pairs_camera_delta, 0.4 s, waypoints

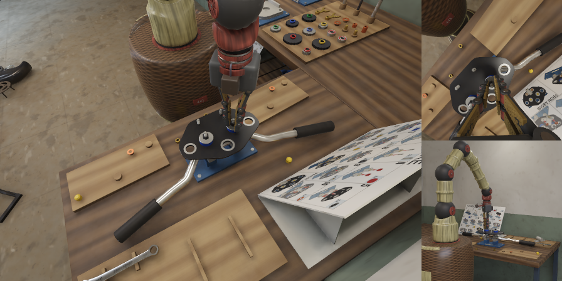R 57 -52 557, 7 58 82, 96 18 -21, 13. Camera 1422, -7 -57 -82

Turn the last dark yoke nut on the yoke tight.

position x=+0 y=+0 z=+2 rotation rx=+3.6 ry=+29.8 rz=+42.6 grip=-9
